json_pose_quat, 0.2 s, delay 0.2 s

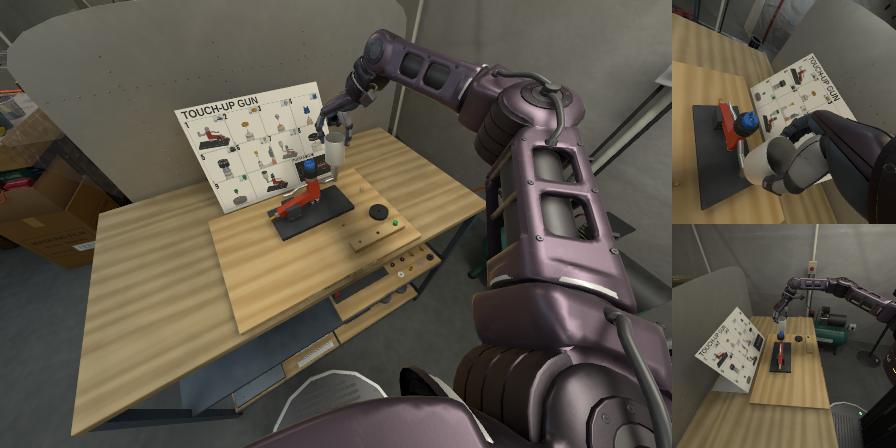R 615 -183 1084, -1 -1 -100, 62 79 -1, 47, tips 12 9 105, 20 68 105, 5 68 105, -8 34 54, -18 33 49. Base. Camera 124 -26 1380, 61 -20 -77, -31 -95 0
{"arm": {"position": [0.615, -0.183, 1.084], "rotation": [0.001, -0.326, -0.945, 0.006], "gripper": 0.047, "thumb": [0.012, 0.009, 0.105], "index": [0.020, 0.068, 0.105], "middle": [0.005, 0.068, 0.105], "ring": [-0.008, 0.034, 0.054], "little": [-0.018, 0.033, 0.049]}, "base": [0.000, 0.000, 0.000]}

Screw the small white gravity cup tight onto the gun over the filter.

{"arm": {"position": [0.615, -0.182, 1.084], "rotation": [0.000, -0.686, -0.727, 0.003], "gripper": 0.031, "thumb": [0.014, 0.021, 0.103], "index": [0.019, 0.061, 0.105], "middle": [0.005, 0.061, 0.104], "ring": [-0.008, 0.033, 0.051], "little": [-0.017, 0.034, 0.047]}}
